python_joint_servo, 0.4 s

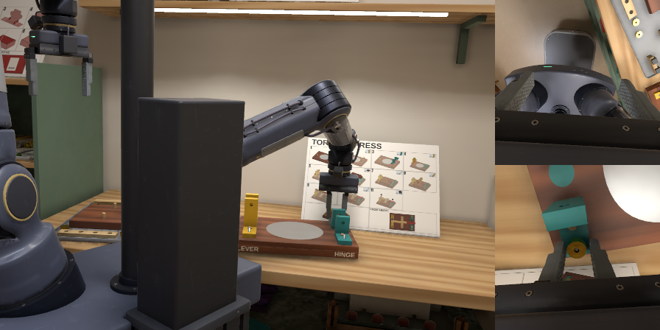R joints -45 -49 -109 70 -52 70 169, -23 -728 65, 1 0 -100, 86 51 1, 31. L joints -60 23 -6 75 -9 98 55, 303 -53 404, 0 0 -100, 0 -100 0, 110. Torso joints 579. Base. Camera -648 466 436, 62 -76 -17, -77 -64 4
right.servo_j([-0.786, -0.858, -1.904, 1.228, -0.902, 1.217, 2.942])
right.gripper.move(0.031)
left.servo_j([-1.051, 0.400, -0.097, 1.312, -0.162, 1.719, 0.955])
left.gripper.move(0.110)
torso.move(0.579)
base.move(0.000, 0.000, 0.000)

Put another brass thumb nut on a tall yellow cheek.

right.servo_j([-0.777, -0.861, -1.871, 1.232, -0.920, 1.238, 2.948])
right.gripper.move(0.044)
